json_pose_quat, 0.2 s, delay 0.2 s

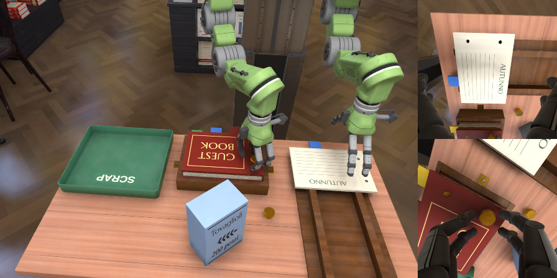R 470 -58 943, 0 0 -100, 84 55 0, 40, tips 18 -28 146, 18 28 147, -18 28 147, -18 -28 146. L 436 205 978, 0 0 -100, 100 4 0, 126, tips 18 100 127, 18 -102 129, -18 -102 129, -18 102 129. Base. Camera 1090 -114 1609, -71 -9 -69, -12 99 0
{"right": {"position": [0.470, -0.058, 0.943], "rotation": [0.000, 0.476, 0.879, 0.000], "gripper": 0.040, "thumb": [0.018, -0.028, 0.146], "index": [0.018, 0.028, 0.147], "middle": [-0.018, 0.028, 0.147], "ring": [-0.018, -0.028, 0.146]}, "left": {"position": [0.436, 0.205, 0.978], "rotation": [0.000, 0.693, 0.721, 0.002], "gripper": 0.126, "thumb": [0.018, 0.100, 0.127], "index": [0.018, -0.102, 0.129], "middle": [-0.018, -0.102, 0.129], "ring": [-0.018, 0.102, 0.129]}, "base": [0.000, 0.000, 0.000]}

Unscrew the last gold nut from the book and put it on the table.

{"right": {"position": [0.459, -0.066, 0.938], "rotation": [0.000, 0.817, 0.576, -0.001], "middle": [-0.018, 0.027, 0.146], "ring": [-0.018, -0.027, 0.146]}, "left": {"rotation": [0.000, 0.693, 0.721, 0.001], "thumb": [0.018, 0.102, 0.127], "index": [0.018, -0.103, 0.128], "middle": [-0.018, -0.103, 0.128], "ring": [-0.018, 0.103, 0.128]}}
